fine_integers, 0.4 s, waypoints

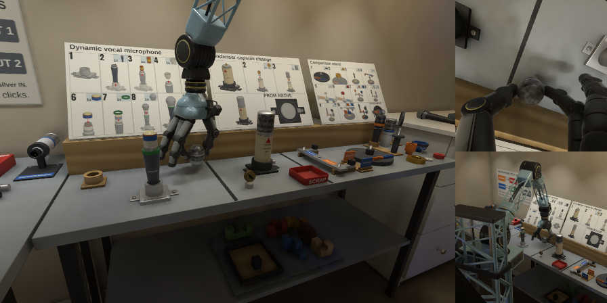R 764 15 66, 0 0 -100, -2 100 0, 45, tips 0 -36 176, 30 97 175, 0 32 178, -30 100 174. Camera 208 376 293, 71 -62 -33, -65 -76 3
76438,1538,6551,-306,31399,39,4503,0,-3599,17585,3034,9723,17530,0,3234,17794,-3034,10048,17376

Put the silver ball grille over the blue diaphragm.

76829,1626,10650,-2641,31289,32,3018,0,-2342,17296,3034,9408,17585,0,1486,17342,-3034,9415,17620
